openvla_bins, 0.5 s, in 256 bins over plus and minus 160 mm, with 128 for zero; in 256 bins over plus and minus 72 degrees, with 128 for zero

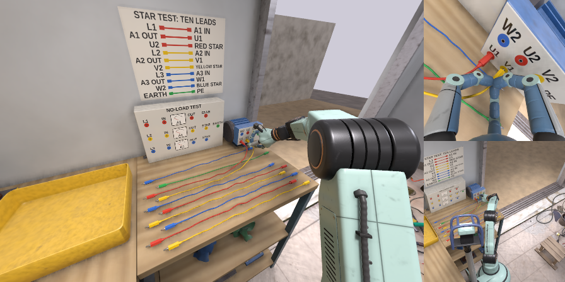R 207 11 758, -52 25 82, 72 -39 57, 2, tips 0 -10 133, 5 3 130, -10 6 134. Base. Head -24 30. Camera 1307, 0 -86 -51

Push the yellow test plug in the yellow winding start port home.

125 125 133 128 128 128 0 128 130 127 127 127 127 130 127 126 128 128 128 128 128
